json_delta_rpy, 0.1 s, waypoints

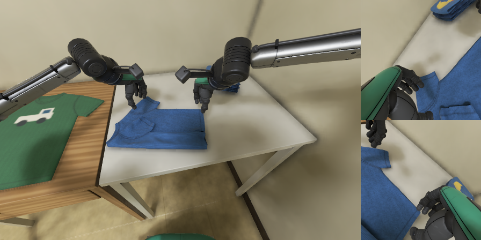R 543 -71 92, -1 0 -100, 98 22 -1, 34, tips 15 22 124, 21 72 126, 4 72 126, -13 72 122, -28 75 110. L 578 153 83, 0 -1 -100, -96 29 0, 50, tips 15 -15 124, 21 -79 125, 4 -80 125, -13 -80 122, -28 -82 109. Base. Head 0 34. Camera 186 0 405, 67 0 -74, 0 -100 0

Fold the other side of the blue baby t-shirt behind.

{"right": {"position": {"x": 2.3, "y": -0.5, "z": -1.3}, "rotation": {"roll": 0.4, "pitch": 0.4, "yaw": 0.0}, "grip": 0.33, "thumb": {"thumb_x": 0.0, "thumb_y": 2.5, "thumb_z": -0.5}, "index": {"index_x": 0.0, "index_y": -2.5, "index_z": -0.5}, "middle": {"middle_x": 0.0, "middle_y": -1.5, "middle_z": -0.5}, "ring": {"ring_x": 0.0, "ring_y": -1.5, "ring_z": 0.0}, "little": {"little_x": 0.0, "little_y": -0.4, "little_z": 0.0}}, "left": {"position": {"x": 3.6, "y": 0.0, "z": -1.4}, "rotation": {"roll": 0.2, "pitch": -0.2, "yaw": -0.2}, "grip": 0.48, "thumb": {"thumb_x": -0.4, "thumb_y": -2.9, "thumb_z": 0.0}, "index": {"index_x": 0.0, "index_y": 3.2, "index_z": 0.0}, "middle": {"middle_x": 0.0, "middle_y": 3.1, "middle_z": 0.0}, "ring": {"ring_x": 0.0, "ring_y": 3.0, "ring_z": 0.0}, "little": {"little_x": 0.0, "little_y": 3.0, "little_z": 0.0}}, "head": {"pan": -0.6, "tilt": 0.1}}
